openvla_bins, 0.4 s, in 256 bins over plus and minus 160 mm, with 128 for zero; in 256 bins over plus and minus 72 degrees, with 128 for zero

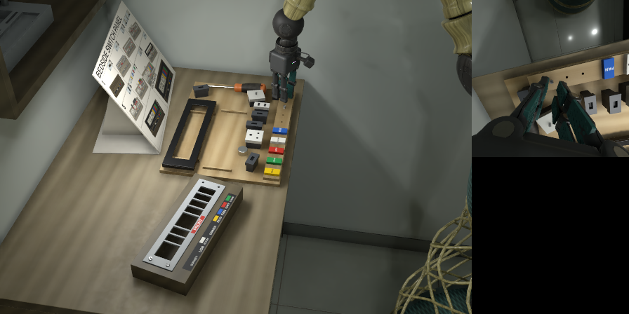R 142 -194 1773, -1 76 66, -64 50 -58, 18. Base. Camera 1868, 0 -76 -65

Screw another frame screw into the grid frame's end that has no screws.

128 133 132 127 128 127 40 128 128 128
